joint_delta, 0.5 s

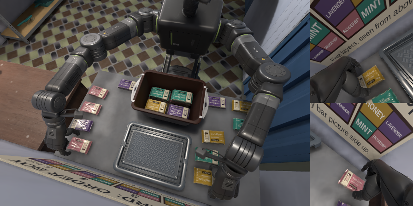R joints 116 31 -89 36 88 -62 2, 791 -348 69, 0 0 -100, 100 6 0, 45, tips 15 6 125, 15 88 126, 6 43 74, -10 40 66, -21 39 60. L joints 119 23 -97 46 85 -69 29, 769 231 65, -12 -1 -99, -99 -9 12, 46, tips 15 -5 125, 15 -88 125, 7 -44 74, -10 -40 66, -21 -39 60. Torso joints 103. Base. Camera 782 39 666, -40 -15 -90, -27 96 -4

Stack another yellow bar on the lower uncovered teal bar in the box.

R480514495532482521539499t500500500i500500500m500500500r500500499l501501499 L500500500501500500501501t500500500i500500500m500500500r500500500l500500500 B500500500
